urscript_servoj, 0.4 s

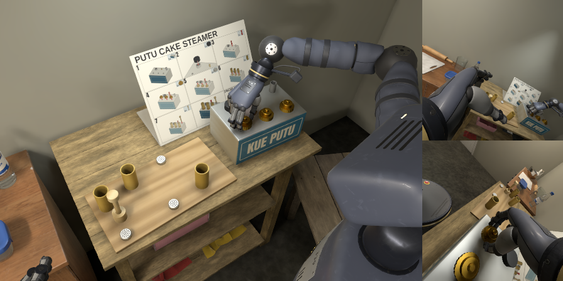R joints 111 74 -113 98 128 -68 -66, 470 -331 137, 0 0 -100, 15 99 0, 42, tips 15 18 125, 24 75 126, 7 74 126, -10 40 66, -21 39 60. L joints 28 42 49 133 100 -97 73, 351 292 400, 22 -92 -32, -97 -18 -15, 96, tips 15 12 123, 21 -106 124, 4 -106 125, -13 -107 122, -28 -104 102. Torso joints 623. Camera 133 315 859, 38 -54 -75, -80 -59 2
servoj([1.9292, 1.2892, -1.9777, 1.7098, 2.2417, -1.1887, -1.1552]) # right
rq_move(143) # right
set_thumb([0.015, 0.018, 0.125]) # right
set_index([0.024, 0.075, 0.126]) # right
set_middle([0.007, 0.074, 0.126]) # right
set_ring([-0.010, 0.040, 0.066]) # right
set_little([-0.021, 0.039, 0.060]) # right
servoj([0.4886, 0.7395, 0.8477, 2.3284, 1.7498, -1.6851, 1.2821]) # left
rq_move(0) # left
set_thumb([0.015, 0.012, 0.123]) # left
set_index([0.021, -0.106, 0.124]) # left
set_middle([0.004, -0.106, 0.125]) # left
set_ring([-0.013, -0.107, 0.122]) # left
set_little([-0.028, -0.104, 0.102]) # left
set_torso([0.623])

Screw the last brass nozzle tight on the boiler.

servoj([1.9215, 1.2794, -1.9728, 1.6951, 2.2541, -1.2057, -1.1885]) # right
rq_move(189) # right
set_thumb([0.016, 0.031, 0.123]) # right
set_index([0.023, 0.068, 0.125]) # right
set_middle([0.006, 0.068, 0.124]) # right
set_ring([-0.010, 0.040, 0.063]) # right
set_little([-0.021, 0.039, 0.057]) # right
servoj([0.4893, 0.7402, 0.8472, 2.3293, 1.7505, -1.6847, 1.2835]) # left
